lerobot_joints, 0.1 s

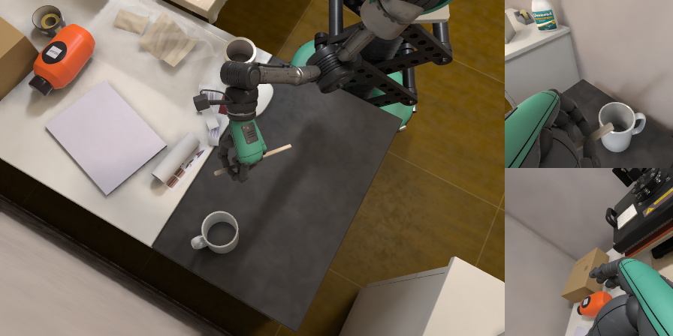R joints 18 25 -27 132 0 -46 119, 521 -27 339, 50 86 -6, 86 -51 -9, 96, tips 15 -12 123, 21 106 124, 4 106 125, -13 107 122, -28 104 102. L joints 29 8 31 112 -45 -103 83, 410 573 220, 38 30 -88, 62 -79 0, 0, tips 17 -35 106, 19 -55 108, 7 -45 63, -10 -43 56, -22 -42 51. Torso joints 228. Camera 353 864 1143, 0 -31 -95, -100 -6 1
{"right_j1.pos": 17.8, "right_j2.pos": 25.1, "right_j3.pos": -26.7, "right_j4.pos": 132.3, "right_j5.pos": 0.5, "right_j6.pos": -45.9, "right_j7.pos": 118.5, "right_grip.pos": 100, "right_thumb_x.pos": 14.9, "right_thumb_y.pos": -12.0, "right_thumb_z.pos": 123.1, "right_index_x.pos": 21.1, "right_index_y.pos": 105.6, "right_index_z.pos": 124.2, "right_middle_x.pos": 3.9, "right_middle_y.pos": 106.3, "right_middle_z.pos": 125.3, "right_ring_x.pos": -12.6, "right_ring_y.pos": 106.7, "right_ring_z.pos": 121.6, "right_little_x.pos": -28.1, "right_little_y.pos": 104.4, "right_little_z.pos": 102.2, "left_j1.pos": 29.1, "left_j2.pos": 7.9, "left_j3.pos": 31.0, "left_j4.pos": 111.6, "left_j5.pos": -44.9, "left_j6.pos": -102.6, "left_j7.pos": 82.7, "left_grip.pos": 0, "left_thumb_x.pos": 17.1, "left_thumb_y.pos": -35.5, "left_thumb_z.pos": 106.3, "left_index_x.pos": 18.7, "left_index_y.pos": -55.1, "left_index_z.pos": 107.9, "left_middle_x.pos": 6.8, "left_middle_y.pos": -44.6, "left_middle_z.pos": 62.9, "left_ring_x.pos": -10.0, "left_ring_y.pos": -42.7, "left_ring_z.pos": 55.7, "left_little_x.pos": -21.8, "left_little_y.pos": -41.8, "left_little_z.pos": 50.6, "t1.pos": 227.9}

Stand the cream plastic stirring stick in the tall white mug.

{"right_j1.pos": 17.8, "right_j2.pos": 25.1, "right_j3.pos": -26.7, "right_j4.pos": 132.3, "right_j5.pos": 0.4, "right_j6.pos": -45.9, "right_j7.pos": 118.5, "right_grip.pos": 100, "right_thumb_x.pos": 14.9, "right_thumb_y.pos": -12.0, "right_thumb_z.pos": 123.1, "right_index_x.pos": 21.1, "right_index_y.pos": 105.6, "right_index_z.pos": 124.3, "right_middle_x.pos": 3.9, "right_middle_y.pos": 106.3, "right_middle_z.pos": 125.3, "right_ring_x.pos": -12.6, "right_ring_y.pos": 106.7, "right_ring_z.pos": 121.6, "right_little_x.pos": -28.1, "right_little_y.pos": 104.3, "right_little_z.pos": 102.2, "left_j1.pos": 30.1, "left_j2.pos": 12.2, "left_j3.pos": 31.6, "left_j4.pos": 110.5, "left_j5.pos": -39.3, "left_j6.pos": -94.5, "left_j7.pos": 84.2, "left_grip.pos": 0, "left_thumb_x.pos": 19.8, "left_thumb_y.pos": -52.3, "left_thumb_z.pos": 96.4, "left_index_x.pos": 21.7, "left_index_y.pos": -39.6, "left_index_z.pos": 97.6, "left_middle_x.pos": 6.8, "left_middle_y.pos": -44.6, "left_middle_z.pos": 62.8, "left_ring_x.pos": -10.5, "left_ring_y.pos": -42.2, "left_ring_z.pos": 55.8, "left_little_x.pos": -21.2, "left_little_y.pos": -41.3, "left_little_z.pos": 51.0, "t1.pos": 228.0}
